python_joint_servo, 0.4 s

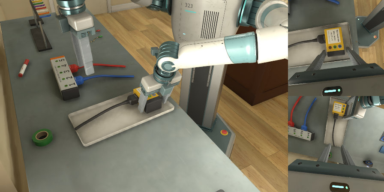R joints 121 22 -110 65 -59 96 -111, 698 -178 251, -4 2 -100, 49 87 0, 43. L joints 105 19 -108 101 -62 61 -52, 530 -38 32, -19 -29 -94, -84 55 0, 88. Torso joints 599. Camera 1195 264 648, -70 -35 -62, -45 89 -1
right.servo_j([2.115, 0.387, -1.928, 1.142, -1.026, 1.678, -1.933])
right.gripper.move(0.043)
left.servo_j([1.826, 0.332, -1.884, 1.754, -1.085, 1.071, -0.900])
left.gripper.move(0.088)
torso.move(0.599)

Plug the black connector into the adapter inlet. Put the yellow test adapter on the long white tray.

right.servo_j([2.115, 0.388, -1.928, 1.143, -1.026, 1.678, -1.932])
left.servo_j([1.893, 0.359, -1.822, 1.730, -1.008, 1.169, -0.924])
